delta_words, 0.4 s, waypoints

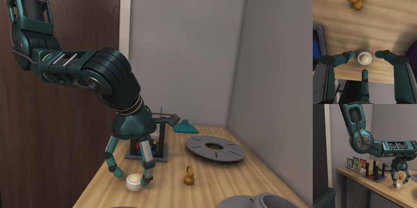R -31 235 376, 10 100 1, -45 5 -89, 60, tips 0 -38 152, 33 19 153, -34 19 152. Base. Camera 275, 1 19 98, 100 -7 0

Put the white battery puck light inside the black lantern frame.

R down 20 away 1 close 10t500505500i495496500m504498500 B500500500
